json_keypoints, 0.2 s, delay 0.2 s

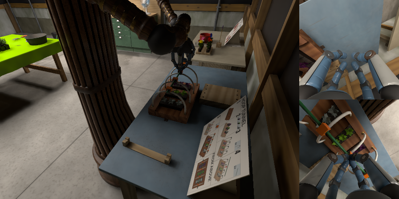R 441 181 1036, 0 0 -100, -10 99 0, 6, tips 0 -13 179, 11 0 178, 0 13 179, -12 0 178. L 432 458 999, 35 21 -91, -38 92 6, 26, tips 0 23 179, 23 0 179, 0 -23 179, -23 0 179. Base. Camera 679 -824 1510, -35 73 -58, 91 40 -4
{"right": {"points": [440.2, 180.9, 1155.8, 442.1, 167.5, 1035.9, 439.4, 193.6, 1035.8], "thumb": [0.0, -12.7, 178.9], "index": [11.4, 0.1, 178.4], "middle": [-0.2, 13.2, 178.6], "ring": [-12.5, 0.0, 178.4]}, "left": {"points": [389.8, 433.1, 1108.4, 423.4, 479.2, 1000.4, 441.0, 437.0, 997.6], "thumb": [0.0, 22.7, 179.0], "index": [23.1, 0.0, 178.7], "middle": [-0.1, -22.8, 178.9], "ring": [-23.2, 0.0, 179.2]}, "base": [0.0, 0.0, 0.000]}

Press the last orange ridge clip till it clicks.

{"right": {"points": [440.2, 181.2, 1146.7, 442.0, 168.9, 1026.8, 439.5, 192.6, 1026.7], "thumb": [0.0, -10.9, 178.0], "index": [12.3, 0.0, 178.6], "middle": [-0.2, 11.9, 179.0], "ring": [-11.8, -0.2, 178.2]}, "left": {"points": [390.0, 433.0, 1108.4, 423.4, 479.4, 1000.3, 441.2, 436.6, 997.5], "thumb": [0.0, 23.1, 179.2], "index": [23.4, 0.0, 179.5], "middle": [-0.1, -23.1, 178.7], "ring": [-23.1, 0.0, 179.3]}, "base": [0.0, -0.1, 0.000]}
